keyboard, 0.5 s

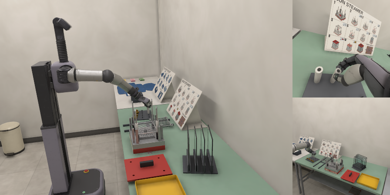R -25 653 1879, 20 90 39, 89 0 -46, 11, tips 13 28 103, 20 52 105, 5 52 105, -8 34 52. Base. Camera 1503, -2 29 96, 100 6 0

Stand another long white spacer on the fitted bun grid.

> a3 r86 s17 q3 x11 middle -1 -1 -1 ring 0 0 -3
